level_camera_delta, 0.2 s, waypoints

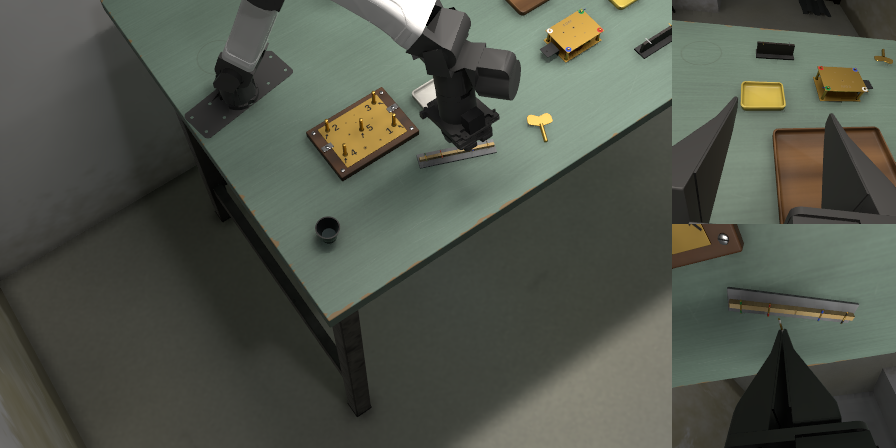R 91 1296 799, 14 97 -20, 84 -1 55, 1. L 356 1237 1209, 38 34 -86, -92 3 -39, 75. Camera 1352, -6 89 45, 100 7 0

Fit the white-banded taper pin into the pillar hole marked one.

R478497516499474500499
